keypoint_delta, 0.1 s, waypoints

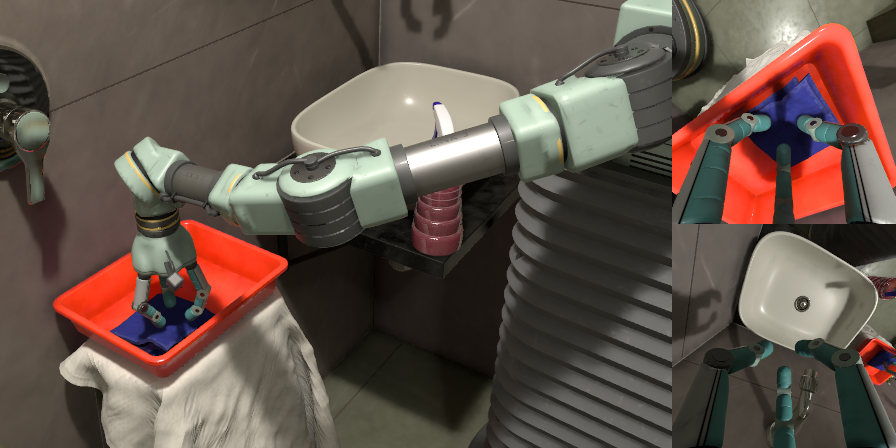R 156 315 1467, 0 100 0, -61 0 -79, 30, tips 0 -23 147, 20 12 147, -20 12 147. L -252 731 903, 1 100 0, -62 0 -78, 36, tips 0 26 147, 22 -13 147, -22 -13 147. Camera 1482, 0 54 84, 100 1 0

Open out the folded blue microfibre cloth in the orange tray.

R500500500497500496503500503t500500500i500500501m500500501 L498501502485500507513500491t500499500i500500500m500500499
